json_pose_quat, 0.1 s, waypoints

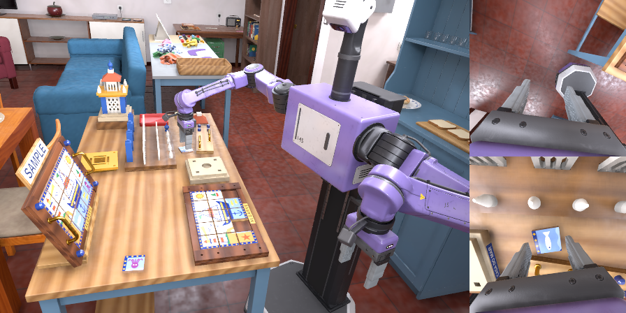R 357 -570 41, 0 0 -100, -3 -100 0, 67. L 340 420 192, 0 0 -100, -4 -100 0, 67. Base. Camera 854 734 733, -45 -76 -48, -88 47 6
{"right": {"position": [0.357, -0.570, 0.041], "rotation": [0.002, -1.000, 0.015, 0.000], "gripper": 0.067}, "left": {"position": [0.340, 0.420, 0.192], "rotation": [0.001, 1.000, -0.021, 0.000], "gripper": 0.067}, "base": [0.000, 0.000, 0.000]}

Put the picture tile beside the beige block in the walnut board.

{"right": {"position": [0.357, -0.570, 0.040], "rotation": [0.000, -1.000, 0.013, -0.002]}, "left": {"position": [0.339, 0.421, 0.192], "rotation": [0.000, 1.000, -0.023, -0.002]}, "base": [-0.001, 0.000, 0.000]}
